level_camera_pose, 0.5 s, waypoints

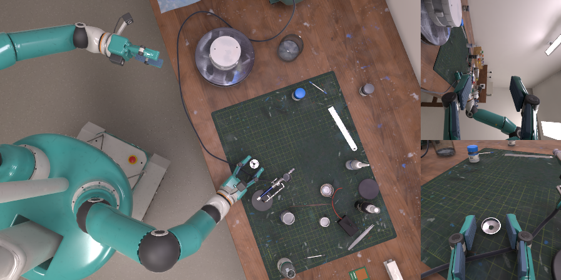R 147 1130 -5, 64 36 68, 72 0 -69, 46. L -154 950 305, 95 0 -30, 0 -100 0, 59. Camera 1149, 0 100 7, 100 0 0
R537782249564536568572500431046 L462737326595500470500400500059

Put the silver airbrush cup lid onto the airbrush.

R537783249564536568572501431000
